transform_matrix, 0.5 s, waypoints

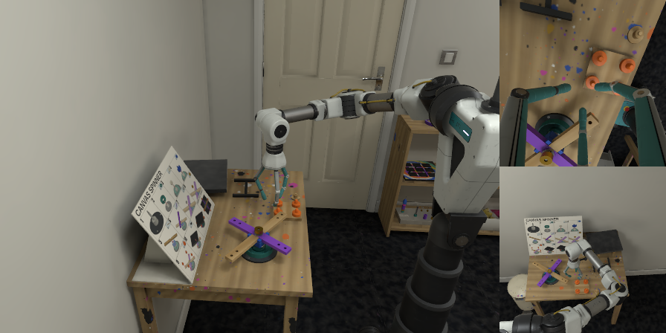R 507 -291 92, 0 0 -100, -96 28 0, 50, tips 0 -31 199, 28 15 199, -27 16 199. Base. Camera 506 871 900, 6 -86 -50, -100 -7 0
matrix: -0.277 -0.961 -0.003 0.507 -0.961 0.277 0.000 -0.291 0.000 0.003 -1.000 0.092; gripper: 0.050; thumb: 0.000 -0.031 0.199; index: 0.028 0.015 0.199; middle: -0.027 0.016 0.199
base: 0.000 0.000 0.000

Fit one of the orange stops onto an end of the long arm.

matrix: -0.063 -0.998 -0.005 0.488 -0.998 0.063 0.000 -0.362 0.000 0.005 -1.000 0.060
